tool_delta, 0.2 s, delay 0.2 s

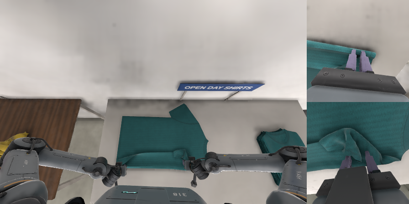R 240 842 -125, 0 100 0, 100 0 0, 44. L -212 841 -155, 0 100 0, -100 0 1, 15. Base. Head 2 69. Camera 1679, 0 93 36, 100 0 0

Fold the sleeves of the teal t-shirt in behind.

R500500500500500500486 L500500500 B500500500
